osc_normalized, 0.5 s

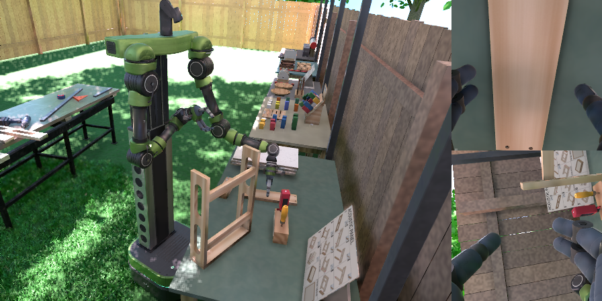R 312 13 1281, 97 -18 -13, -13 3 -99, 55, tips 0 -37 145, 12 35 146, -12 36 147. L 578 263 849, 2 2 -100, 38 -93 -1, 104, tips 0 61 146, 12 -60 147, -12 -60 147. Base. Camera 1135 -1167 1867, -46 76 -46, 84 55 6

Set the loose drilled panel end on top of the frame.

[-0.002, 0.000, 0.001, 0.000, 0.000, 0.000, 0.12, 0.000, 0.000, 0.000, 0.000, 0.000, 0.000, 0.000, 0.000, 0.000, 0.005, 0.009, -0.057, 0.000, 0.000, 0.000, -0.65, 0.000, 0.000, 0.000, 0.000, 0.000, 0.000, 0.000, 0.000, 0.000, 0.000, 0.000, 0.000]
